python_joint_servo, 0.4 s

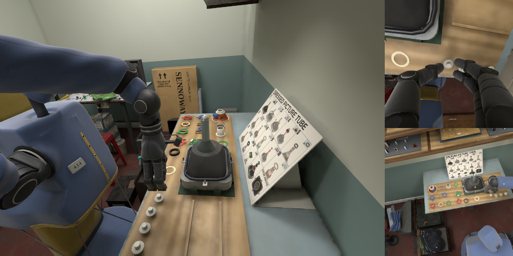R joints 151 29 -124 125 -68 41 -99, 568 -150 95, 1 -11 -99, 10 -99 11, 21, tips 0 -23 176, 15 21 178, -15 21 178. Torso joints 330. Base. Camera 778 -560 522, -18 86 -48, 98 16 -8
arm.servo_j([2.627, 0.500, -2.169, 2.183, -1.181, 0.709, -1.735])
arm.gripper.move(0.021)
arm.move_thumb(0.000, -0.023, 0.176)
arm.move_index(0.015, 0.021, 0.178)
arm.move_middle(-0.015, 0.021, 0.178)
torso.move(0.330)
base.move(0.000, 0.000, 0.000)

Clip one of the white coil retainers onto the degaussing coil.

arm.servo_j([2.610, 0.514, -2.166, 2.238, -1.154, 0.677, -1.681])
arm.gripper.move(0.023)
arm.move_thumb(0.000, -0.024, 0.176)
arm.move_index(0.015, 0.022, 0.178)
arm.move_middle(-0.015, 0.022, 0.178)
